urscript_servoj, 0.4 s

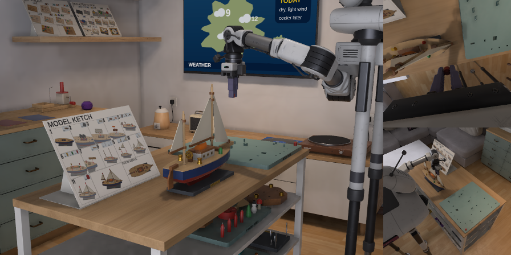R joints -99 107 70 110 67 101 -18, 567 271 314, 1 -1 -100, 3 -100 1, 15. Torso joints 635. Base. Camera -260 1790 521, 55 -82 -19, -83 -56 0
servoj([-1.7235, 1.8610, 1.2263, 1.9186, 1.1624, 1.7647, -0.3181])
rq_move(220)
set_torso([0.635])
set_base([0.000, 0.000, 0.0000])

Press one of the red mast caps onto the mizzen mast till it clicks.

servoj([-1.7776, 1.8807, 1.2675, 1.6768, 1.2099, 1.8133, -0.0228])
rq_move(254)
set_base([0.000, 0.000, 0.0001])
